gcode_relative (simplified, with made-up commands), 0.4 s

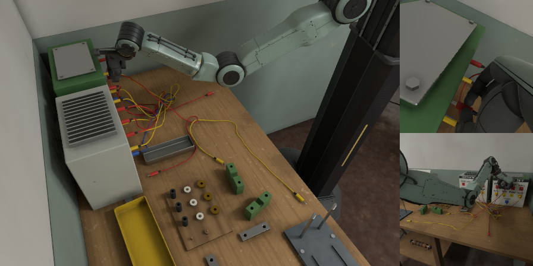R 838 -105 163, 24 5 -97, 26 -97 1, 0, tips 23 44 129, 24 69 131, 8 54 75, -14 52 67. Base. Camera 647 813 827, -10 -66 -74, -99 15 -1

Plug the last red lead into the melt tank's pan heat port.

G91 G1 X5.8 Y1.1 Z0.3 A0.0 B0.1 C0.0 S0.1
M100 (thumb) 0.7 4.0 -2.5
M100 (index) 0.5 -4.4 -2.4
M100 (ring) 0.0 0.1 1.0
